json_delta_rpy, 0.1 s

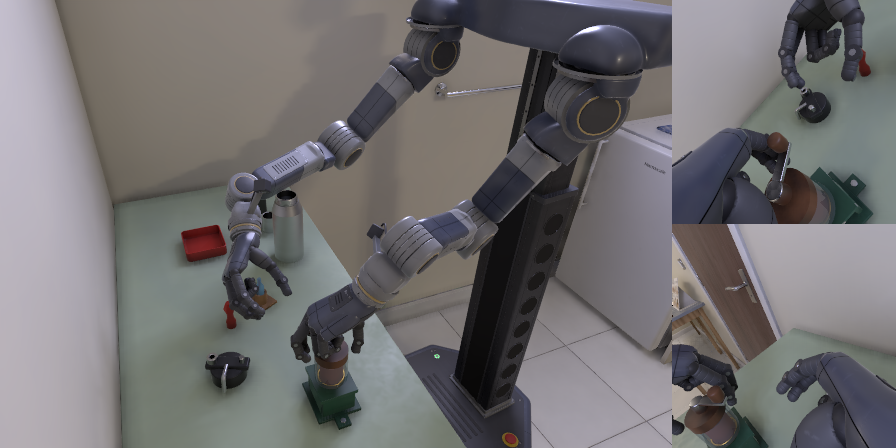R 602 81 995, -36 74 -57, 90 44 0, 56, tips 15 11 124, 24 82 125, 6 82 125, -10 40 66, -22 39 60. L 548 213 973, -1 1 -100, -95 32 1, 67, tips 15 -6 124, 24 -88 125, 6 -88 126, -10 -40 66, -22 -39 60. Base. Camera 796 709 1575, -38 -75 -54, -89 45 1

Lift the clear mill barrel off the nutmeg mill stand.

{"left": {"rotation": {"roll": 0.0, "pitch": -0.1, "yaw": -11.9}}}
